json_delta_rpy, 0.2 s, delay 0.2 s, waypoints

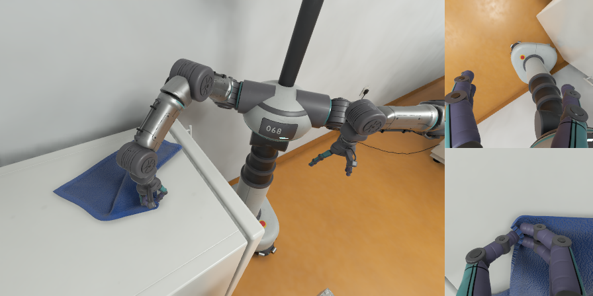R 392 -295 13, -6 8 -99, 59 -80 -10, 0, tips 0 -5 93, 8 7 95, -8 6 94. L 225 150 105, 0 0 -100, 0 -100 0, 83, tips 0 50 96, 8 -49 97, -8 -49 97. Camera 674 -106 537, -71 -8 -70, -20 98 9

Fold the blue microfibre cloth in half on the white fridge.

{"right": {"position": {"x": 2.7, "y": -3.5, "z": 0.0}, "rotation": {"roll": 7.5, "pitch": 5.6, "yaw": 0.4}, "thumb": {"thumb_x": 0.0, "thumb_y": 4.6, "thumb_z": -1.2}, "index": {"index_x": 0.0, "index_y": -3.5, "index_z": -1.1}, "middle": {"middle_x": 0.0, "middle_y": -3.4, "middle_z": -0.8}}, "left": {"position": {"x": 0.1, "y": 0.3, "z": -0.1}}}
